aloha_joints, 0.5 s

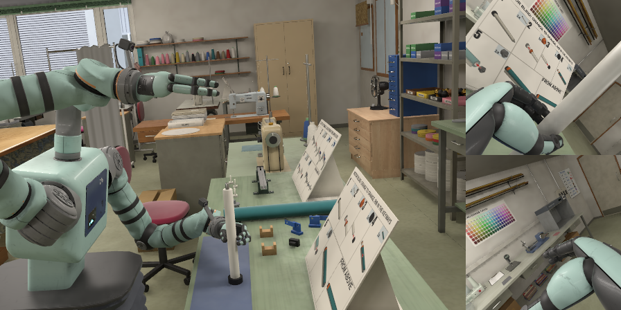R joints 53 146 -9 126 94 -52 169, 441 -326 540, 90 38 -21, 39 -92 3, 81, tips 13 -10 103, 18 89 104, 3 90 105. L joints 22 21 -23 115 79 -38 62, 458 -17 122, -12 -99 0, -99 12 1, 22, tips 13 -20 105, 17 -55 106, 3 -55 105. Torso joints 202. Base. Camera 505 -1191 599, -2 98 -21, 100 1 -8
[0.382, 0.364, -0.398, 2.001, 1.375, -0.663, 1.075, 0.27, 0.013, -0.020, 0.105, 0.017, -0.055, 0.106, 0.003, -0.055, 0.105, 0.931, 2.548, -0.154, 2.195, 1.642, -0.911, 2.946, 1.00, 0.013, -0.010, 0.103, 0.018, 0.089, 0.104, 0.003, 0.090, 0.105, 0.202, 0.000, 0.000, 0.000]

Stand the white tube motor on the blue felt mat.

[0.379, 0.397, -0.383, 2.010, 1.415, -0.661, 1.065, 0.62, 0.013, -0.007, 0.105, 0.017, -0.071, 0.106, 0.003, -0.071, 0.105, 0.930, 2.549, -0.153, 2.195, 1.643, -0.911, 2.946, 1.00, 0.013, -0.010, 0.103, 0.018, 0.089, 0.104, 0.003, 0.090, 0.105, 0.202, 0.000, 0.000, 0.000]
